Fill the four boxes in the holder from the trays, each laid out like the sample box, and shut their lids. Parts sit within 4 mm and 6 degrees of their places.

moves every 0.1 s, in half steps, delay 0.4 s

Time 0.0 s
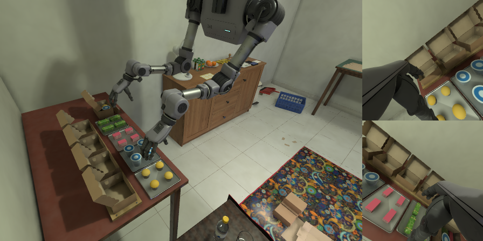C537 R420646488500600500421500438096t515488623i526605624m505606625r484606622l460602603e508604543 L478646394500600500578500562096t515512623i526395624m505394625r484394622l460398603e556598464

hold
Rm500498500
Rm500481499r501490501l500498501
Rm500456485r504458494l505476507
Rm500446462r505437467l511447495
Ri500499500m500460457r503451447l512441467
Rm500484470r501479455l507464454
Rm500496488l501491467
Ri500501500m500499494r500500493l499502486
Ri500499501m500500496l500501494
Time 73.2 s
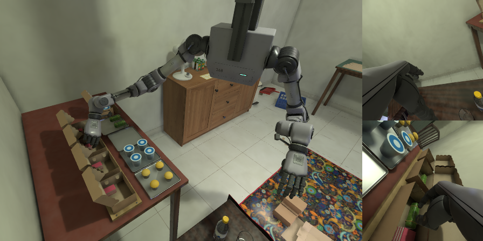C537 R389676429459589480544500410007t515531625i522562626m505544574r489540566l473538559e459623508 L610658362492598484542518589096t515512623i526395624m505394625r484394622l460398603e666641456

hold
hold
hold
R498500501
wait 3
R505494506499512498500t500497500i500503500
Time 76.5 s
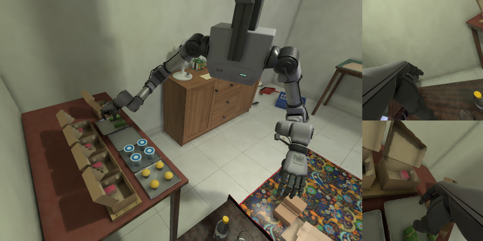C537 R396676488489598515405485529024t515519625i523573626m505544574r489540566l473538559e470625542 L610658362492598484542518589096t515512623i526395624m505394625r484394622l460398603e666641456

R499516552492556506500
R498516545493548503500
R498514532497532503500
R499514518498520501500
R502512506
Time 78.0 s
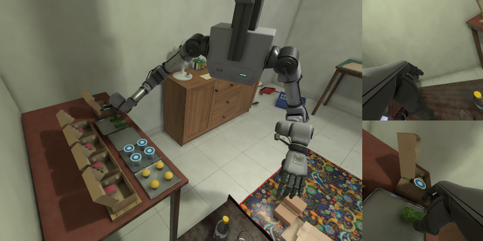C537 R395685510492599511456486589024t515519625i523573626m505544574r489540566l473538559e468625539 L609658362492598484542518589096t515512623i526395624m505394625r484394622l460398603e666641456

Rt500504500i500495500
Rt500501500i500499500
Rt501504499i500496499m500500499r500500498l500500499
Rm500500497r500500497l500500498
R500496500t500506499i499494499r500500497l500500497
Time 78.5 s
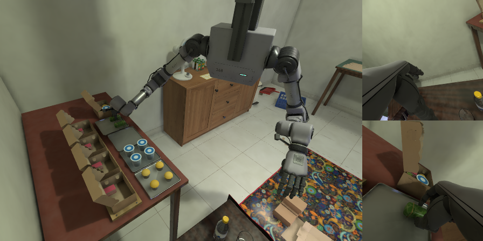C537 R395689509492599511456486589014t515526625i522567626m505544574r489540566l473538559e470628536 L610658362492598484542518589096t515512623i526395624m505394625r484394622l460398603e666641456

R502478496t500505499m500500497r500500497
R508458488500496500500m500500497r500501498l500501498
R527454463500484500500r500501498
R547460437500472500500
R562464414500462500500
R567462405500458500500
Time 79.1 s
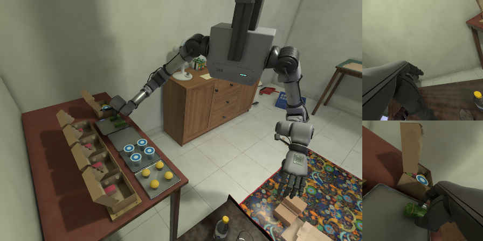C537 R396687509492599511456486589012t515527624i522565626m505544571r489540563l473538556e470627537 L610658362492598484542518589096t515512623i526395624m505394625r484394622l460398603e666641456

R567460405499458498500
R569458404499458498500
R567460405500460500500
R566462406500460500500
R556468419500466500500
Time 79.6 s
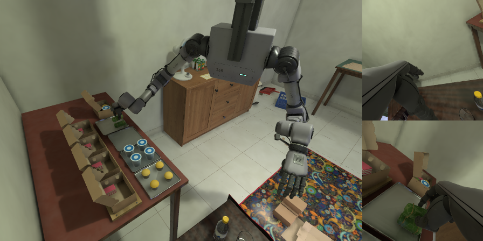C537 R408676492488599509434486574011t515528624i522564626m505544569r488541561l473539555e475630538 L610658362492598484542518589096t515512623i526395624m505394625r484394622l460398603e666641456

R544474436500472500500
R530482458500480500500
R522486470499486498500
R512494483
R502498493500498500500
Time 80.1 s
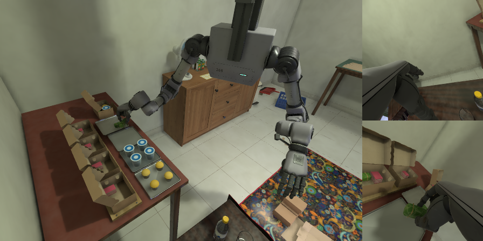C537 R425665467486599504412486546011t515528624i522564626m505544569r488541561l473539555e491644523 L610657362493598484542518589096t515512623i526395624m505394625r484394622l460398603e666641456

hold
hold
B500499500
B497494501
B492486503
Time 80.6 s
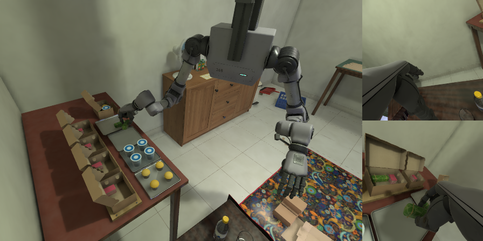C537 R429662460486599503408486536011t515528624i522564626m505544569r488541561l473539555e497647517 L610658362492598484542518589096t515512623i526395624m505394625r484394622l460398603e666641456

B486475506
B481465508
B476457509
B472450510
B469445512
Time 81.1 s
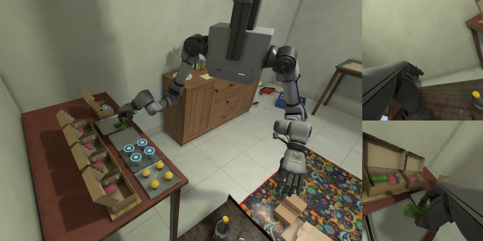C537 R427663462486599502408486536011t515528624i522564626m505544569r488541561l473539555e495647519 L608657366493598484542518589096t515512623i526395624m505394625r484394622l460398603e665641459

B468441513
B468440513
B469442512
B469444512
B473451511
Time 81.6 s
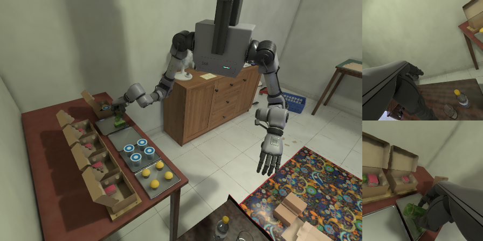C537 R412663480486599502406486532011t515528624i522564626m505544569r488541561l473539555e479647537 L596657390493598484539518591096t515512623i526395624m505394625r484394622l460398603e651641483

B477458510
B481465508
B485474505
B491484503
B496493502
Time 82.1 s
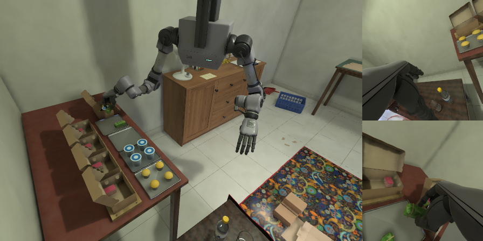C537 R392663500486599502405486528011t515528624i522564626m505544569r488541561l473539555e456647560 L580658419494598483534518592096t515512623i526395624m505394625r484394622l460398603e631641514

hold
hold
Rt502504499m500500499
hold
hold
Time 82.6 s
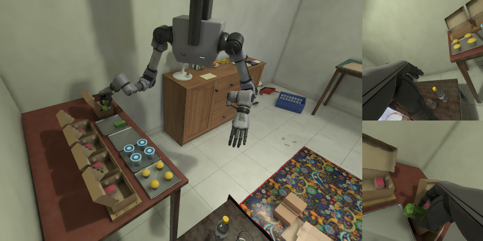C537 R386662506486599501405486527011t515528624i522564626m505544569r488541561l473539555e447647570 L575658428494598483533518593096t515512623i526395624m505394625r484394622l460398603e622641527

hold
R490502478500488500500
R477506452500476500500
R464508426500464500500
R457510409500456500500
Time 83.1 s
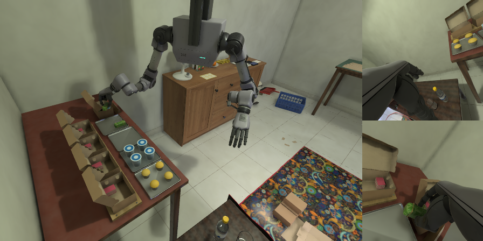C537 R386663506486599501405486527011t516528624i522564626m505544568r488541561l473539555e447647569 L575658427494598483533518593096t515512623i526395624m505394625r484394622l460398603e622641526

R452510400498450501500
R451510398497448500500
R451512401497450500500
R452512405498454501500
R457512421498464501500
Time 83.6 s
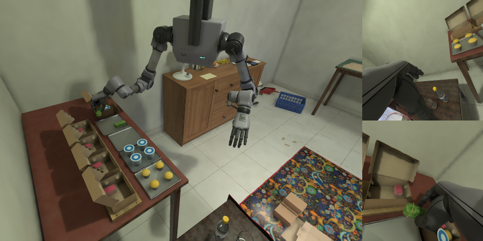C537 R378665489487599498401487499011t516528624i522564626m505544568r488541561l473539555e444646562 L575658427494598483533518593096t515512623i526395624m505394625r484394622l460398603e622641526

R464512439498474501500t500504499
R474512462498484501500
R484510477498492501500
R491506489
hold
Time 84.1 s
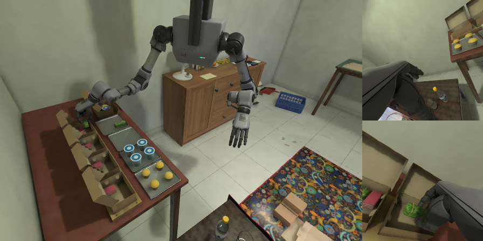C537 R366668466489599493409487461011t516528624i522564626m505544568r488541561l473539555e436641548 L575657427494598483533518593096t515512623i526395624m505394625r484394622l460398603e622641526

hold
hold
hold
hold
R502500499
hold
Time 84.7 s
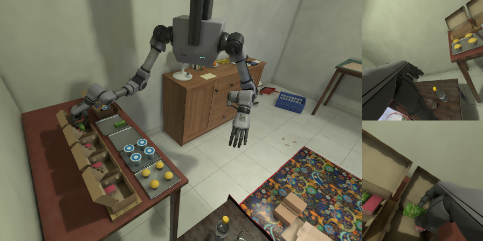C537 R362670461489599491411486456011t515528624i522564626m505544568r488541561l473539555e434639544 L575658427494598483533518593096t515512623i526395624m505394625r484394622l460398603e622641526

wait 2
R500520500500498500500
R500542497
R502560499
R500564500
R500556500
R500540500
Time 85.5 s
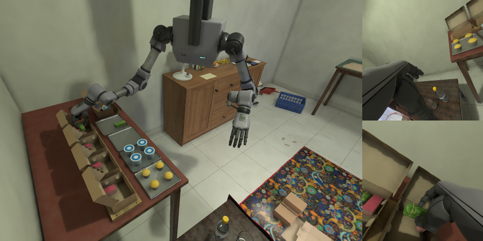C537 R363671461489599491411486456011t515528624i522564626m505544568r488541561l473539555e435639544 L575658427494598483533518593096t515512623i526395624m505394625r484394622l460398603e622641526

R500526500
R500518500t500503500i500497499
Rt500501500i500499500
R500502500t500499500i500501500
hold
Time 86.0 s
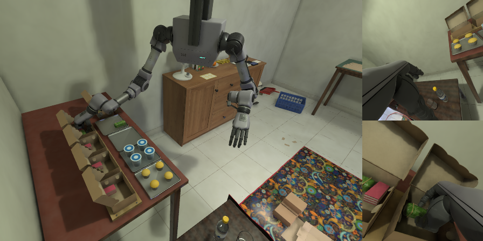C537 R363686461489599492412486455011t515528624i522564626m505544568r488541561l473539555e438640542 L575658427494598483533518593096t515512623i526395624m505394625r484394622l460398603e622641526

Rt500499500i500501500
Ri500501500
Rt500497500i500503500
hold
Ri500503500m500500501r500500501
